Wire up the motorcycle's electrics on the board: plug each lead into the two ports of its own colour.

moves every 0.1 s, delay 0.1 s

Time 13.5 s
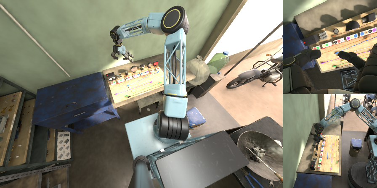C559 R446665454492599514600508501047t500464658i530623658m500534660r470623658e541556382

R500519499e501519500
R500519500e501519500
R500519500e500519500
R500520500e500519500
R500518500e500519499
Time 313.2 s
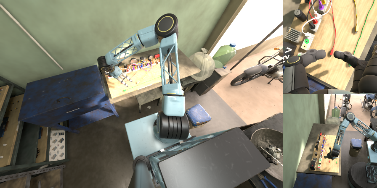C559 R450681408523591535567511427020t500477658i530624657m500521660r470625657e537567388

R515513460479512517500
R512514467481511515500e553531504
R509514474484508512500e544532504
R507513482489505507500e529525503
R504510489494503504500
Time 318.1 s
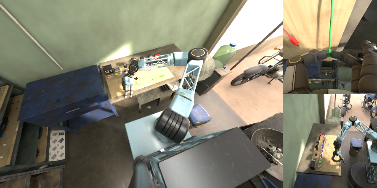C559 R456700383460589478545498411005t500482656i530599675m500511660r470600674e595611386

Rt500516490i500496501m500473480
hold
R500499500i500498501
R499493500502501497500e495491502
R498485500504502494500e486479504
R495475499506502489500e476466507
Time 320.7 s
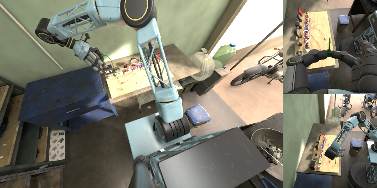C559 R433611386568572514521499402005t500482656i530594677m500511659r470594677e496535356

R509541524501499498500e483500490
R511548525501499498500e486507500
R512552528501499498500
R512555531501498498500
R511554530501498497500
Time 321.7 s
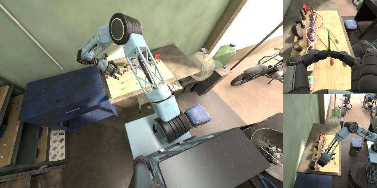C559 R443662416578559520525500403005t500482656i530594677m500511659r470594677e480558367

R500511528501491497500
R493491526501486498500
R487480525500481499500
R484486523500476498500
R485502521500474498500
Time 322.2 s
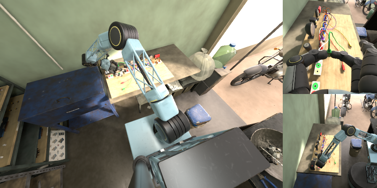C559 R442667431576554535543498410005t500482656i530594677m500511659r470594677e477564369

R487525516501476498500e501503503
R490543512501480498500
R494551507501484498500
R496549502501488498500
R499537500500492499500
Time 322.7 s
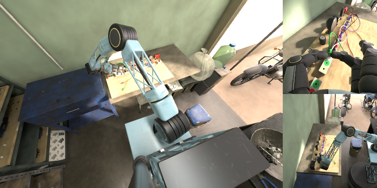C559 R436682440560551562574495433005t500482656i530594677m500511659r470594677e475568370

R500524500500496500500
R500512500
Rt500512493i500498501m500477484r500498501
R500500499500499500500t500509496i500495502m500482489r500494502
Rt500506498i500496501m500487492r500495502
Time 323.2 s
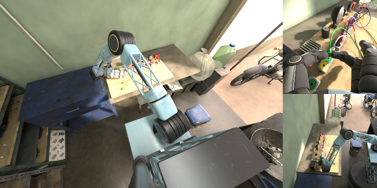C559 R435694441556550567579494439005t500482656i530594677m500511659r470594677e473574372

R500500500i500499500r500499500
Ri500502499r500502499
R500502500
R500503499i500503499r500503499
R500504499
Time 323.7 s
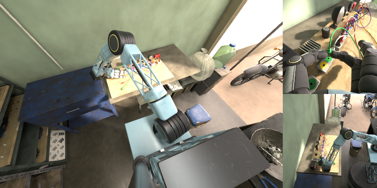C559 R435694441555549567579494439006t500482657i530592677m500511660r470592677e473574372

R500504500
R500504500
R500504499
R500504499
R500504500
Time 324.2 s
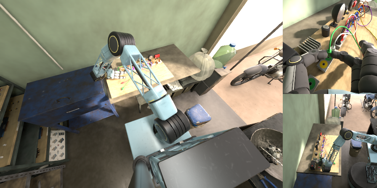C559 R435696440555549567579494439006t500482657i530594677m500511660r470594677e472576373

R500504500
R501503500
R501502500
R501503501
R501503501
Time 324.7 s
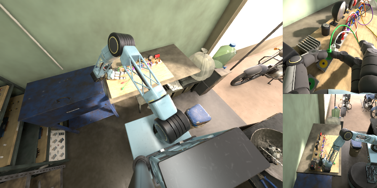C559 R435698440555549567579494439006t500482657i530594677m500511660r470594677e471577373

R500500500t500508496m500485491r500501500
Rt500510494m500483489
R501500500
Rt500511495m500482489
Rt500511495
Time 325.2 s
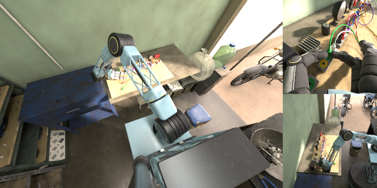C559 R435698441555550567579494439006t500482657i530594677m500511659r470595677e471577373

hold
Rt500512494m500480488
R501501500t500514493i500501499m500477485
R501503500t500516491m500474482
R501506500t500518490m500472480
R501507500
R501508500
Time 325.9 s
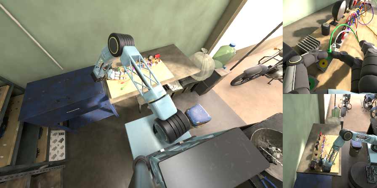C559 R435699441555549567579495439005t500482657i530594676m500511659r470595677e471578373

R501509500
R501510501
R502511501
R502511501
R502511501
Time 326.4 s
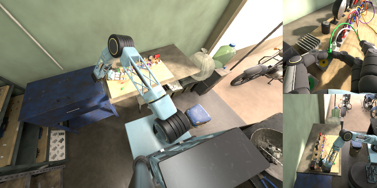C559 R435701441555549567579494439005t500483657i530595676m500511659r470595676e471580374

R502513501
R502515501
R500501501500500500500
R501501501
R501502501501500501500
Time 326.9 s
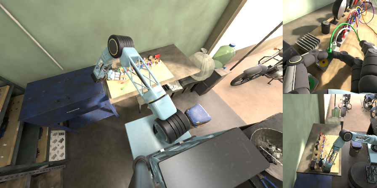C559 R435701441556550567579493439005t500483657i530595676m500511660r470595677e470580374

hold
hold
hold
R502501501
R502499501t500513492m500477485
Rt500505498m500491496
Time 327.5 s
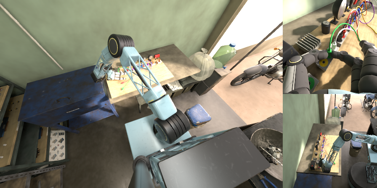C559 R435700440555550567579494439005t500483657i530595676m500511660r470595677e471579374

Rt500499500m500499500
R502500501m500501500
Rt500499500
Rt500499500m500501500
Rt500497500m500502500
Rt500495500m500504500
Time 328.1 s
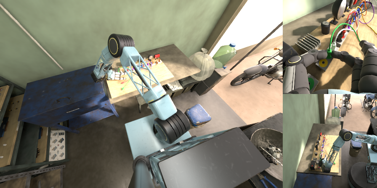C559 R436700440555550567579494439009t500480657i530595676m500513660r470595677e471579374

Rm500504499
Rm500502500
R500499500t500499500
R499497500
R499494498t500499500i500507497m500502500r500507496
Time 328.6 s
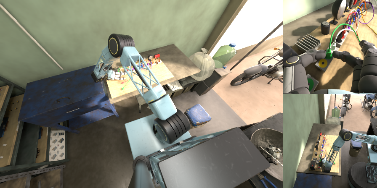C559 R436700440555550567579494439017t500476657i530595676m500517660r470595677e471579373

R498487496500500501500i500516492m500503500r500517490
R497480495499500501500t500499501i500517491r500517490
R499470494496501503500t500500501i500516490m500503500r500516490
R502461493493501507500t500501501i500515489r500514490
R510455493490502511500i500512490r500512491
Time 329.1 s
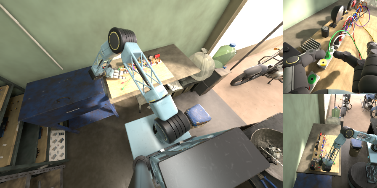C559 R435689438553554565579495439021t500476658i530614666m500520660r470614665e474571371

R517454492487503514500i500508493
R523462491485503514500i500504496
R527473489485503514500r500501499e555459492
R529480488485503515500e554465491
R530488487485503514500
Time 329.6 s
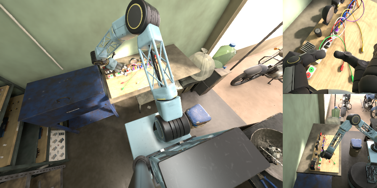C559 R445671432539579547577500436021t500477658i530624657m500521660r470624658e500546368

R533496487485503513500i500501500r500501499e548478493
R533502487486504513500e541479489
R533505486486504512500e542485492
R534510486486503512500
R535514486486503512500
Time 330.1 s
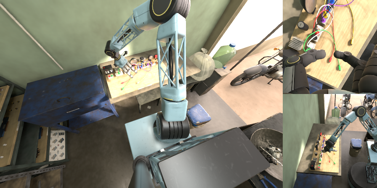C559 R462670424520595523573501431021t500477658i530625657m500521660r470625657e525534363

R536517485486503511500
R538522484486503511500
R541528483486503511500
R539530483488503510500
R534529484492502507500
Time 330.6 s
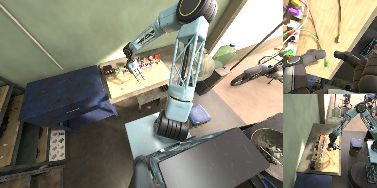C559 R482682414501600499569499427021t500477658i530625657m500521660r470625657e551537365

R524523488495501503500
R515516493
R506508497
R502503499
hold
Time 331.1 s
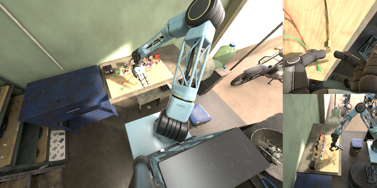C559 R491691409496600493568498427021t500477658i530625657m500521660r470625657e563542367

hold
R500502500498500502500
R501505500495500506500
R502510501491500510500e531527512
R502515502488500513500e538539516
R501521501487500514500
